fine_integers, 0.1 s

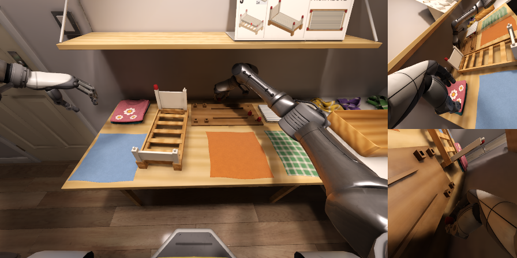R 856 -158 826, 42 -1 -91, 3 100 0, 8, tips 16 33 134, 17 65 135, 7 48 68, -11 46 60. L 545 416 992, 22 -5 -97, -60 78 -18, 49, tips 13 -18 134, 25 -84 135, 6 -83 135, -11 -84 131. Base. Head 0 45. Camera 137 2 1275, 70 0 -71, 0 -100 0
85633,-15832,82587,374,27031,-112,779,1560,3250,13395,1728,6521,13534,739,4778,6814,-1084,4562,6027,54523,41561,99187,-9576,27868,-1825,4899,1326,-1827,13415,2479,-8355,13546,645,-8339,13518,-1108,-8419,13138,0,0,0,14,7856

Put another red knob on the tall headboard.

84160,-14710,85141,920,26329,-352,0,1655,4421,13100,1884,5411,13195,738,4860,6765,-1084,4633,6046,54501,41559,99192,-9577,27864,-1821,4882,1365,-1866,13420,2477,-8338,13548,643,-8316,13515,-1109,-8400,13142,-1,3,4,18,7856
